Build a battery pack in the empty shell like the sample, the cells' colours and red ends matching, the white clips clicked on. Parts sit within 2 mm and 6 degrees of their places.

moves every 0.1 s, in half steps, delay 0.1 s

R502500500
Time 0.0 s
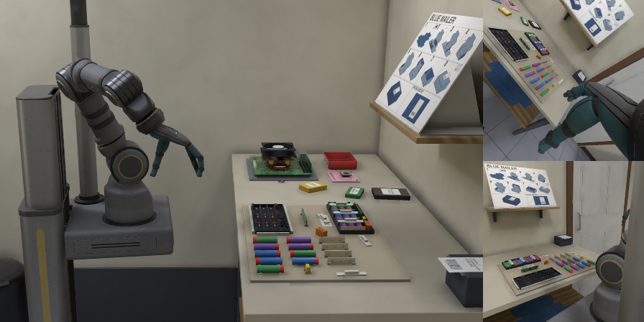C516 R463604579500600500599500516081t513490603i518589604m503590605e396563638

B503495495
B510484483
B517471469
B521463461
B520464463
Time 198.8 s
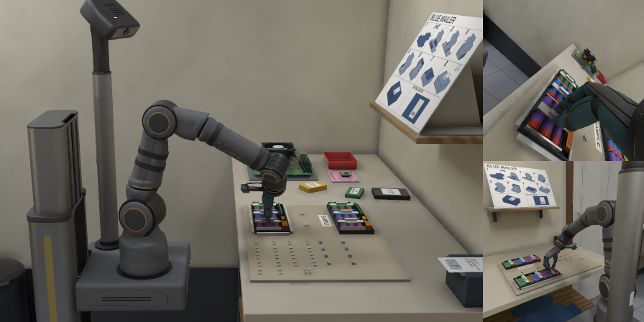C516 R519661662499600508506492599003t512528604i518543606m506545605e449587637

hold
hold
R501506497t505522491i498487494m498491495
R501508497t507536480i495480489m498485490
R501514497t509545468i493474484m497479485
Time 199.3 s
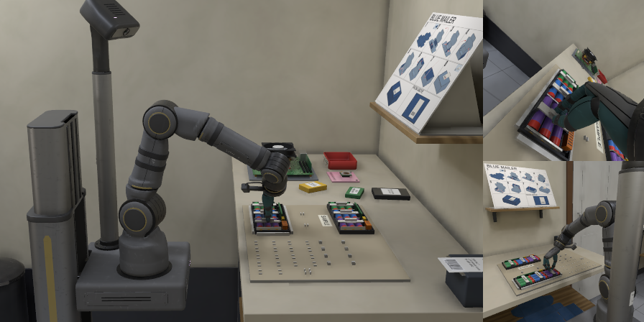C516 R518661662498600508506492600003t512529604i518543606m505545605e449587636

R502520499
R500524500
R500528500t508544468i491475485m498478484
hold
hold
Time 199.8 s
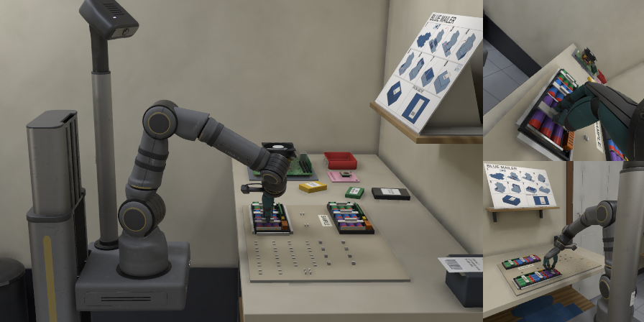C516 R519662662499600508506492599002t513530604i521543606m505546605e449587636

R500518500
R500510500
R500502500
R500496500
R500496500
R500496500
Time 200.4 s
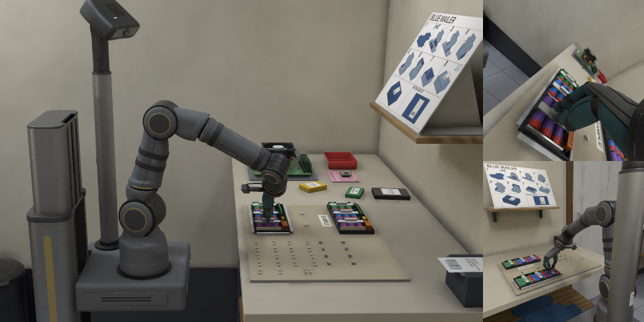C516 R519662662498600508506492600002t513530604i521543606m505546605e449587636

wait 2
Rt503526488i495486494m499488493
Rt500499500i500499500m500499500
Ri499501500m500501500
Rt500499500i499502500m500502500
Rt500500499i500504500m500503500
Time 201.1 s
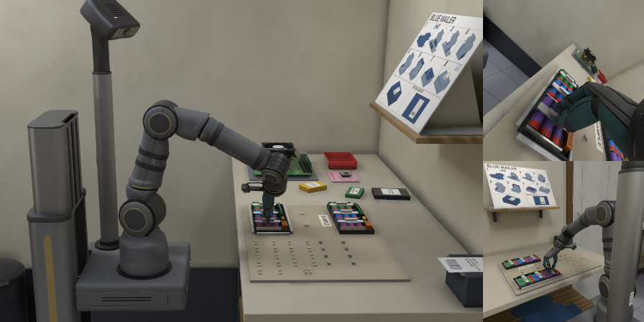C516 R519661662498600508506492600006t513527605i521544606m505546605e449587636

Rt500499499i500504500m500504500
Rt500494499i501514499m500509500
Rt500488500i499521497m500513500
Rt500485500i499519497m500516500
Rt500491501i499514499m500511500
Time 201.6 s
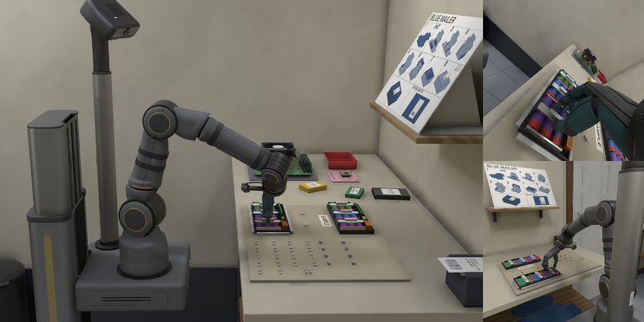C516 R518661662498600508506492600025t512519604i521557605m505557605e449587637

Ri500506501
Ri500502501
hold
Ri500499500
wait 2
R502498499
R502496499
R502488499
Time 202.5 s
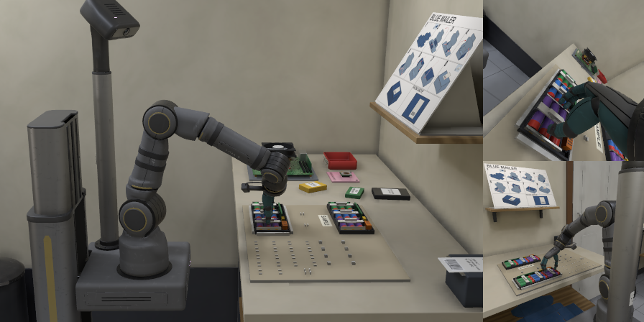C516 R519661662498600508506492600041t512513605i520566605m505566605e449587636

R499478498
R512458493
R537432484497500499500
R569424472493500498500
R596436460489500500500
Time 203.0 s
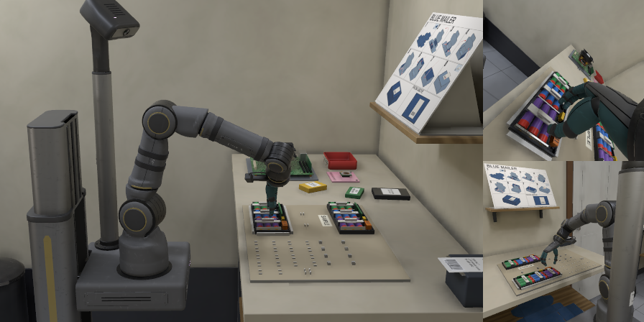C516 R522652660499600507505493600041t512513605i520566605m505566605e449587636

R600460459489500500500
R583482465491500499500
R552494479
R524500489
hold
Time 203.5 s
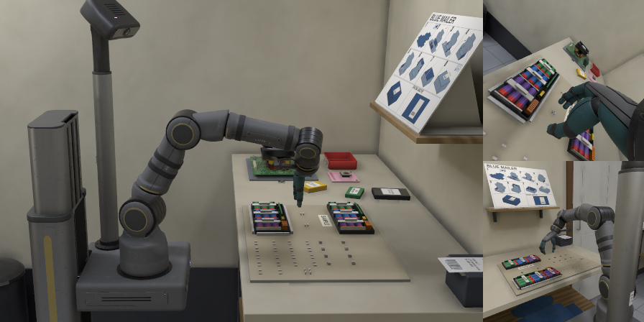C516 R539645653499600500505500600041t512513605i520566605m505566605e464592633

R502500499499500498500
hold
hold
hold
hold
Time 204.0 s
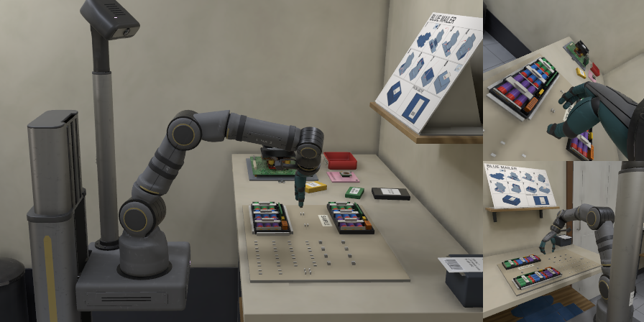C516 R540645653500600500505500600041t512513605i520566605m505566605e464593633

hold
hold
hold
hold
hold
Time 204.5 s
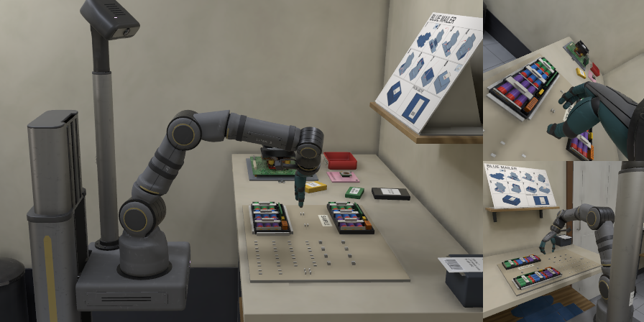C516 R540645653500600500505500600041t512513605i520566605m505566605e464593633

done
